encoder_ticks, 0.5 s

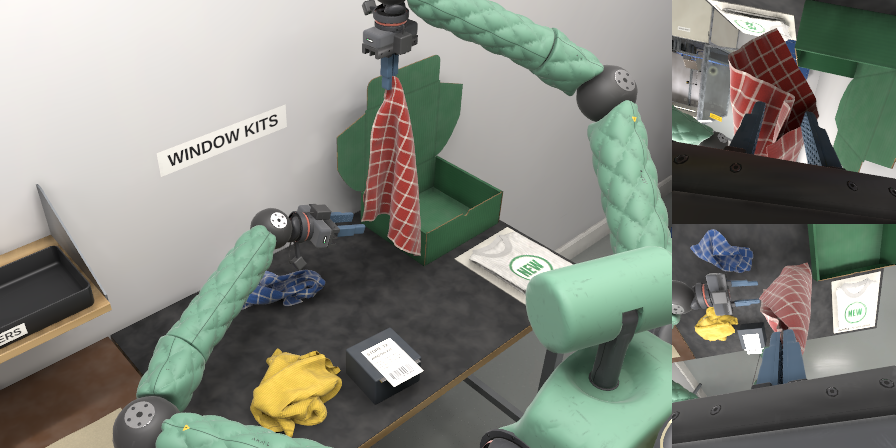R joints -52 146 91 80 119 -115 -130, 749 -181 546, 0 0 -100, 5 -100 0, 2. L joints 86 36 -79 101 143 -43 -57, 755 -90 227, -16 -95 -28, 99 -17 0, 42. Torso joints 491. Base. Camera -289 776 1223, 63 -50 -59, -62 -78 -2
1453,3709,3080,2956,3400,734,570,2,3027,2461,1149,3193,3670,1554,1397,42,491,0,0,2048

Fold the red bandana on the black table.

1453,3710,3081,2956,3400,734,569,0,3024,2440,1143,3195,3650,1578,1413,41,491,0,0,2048
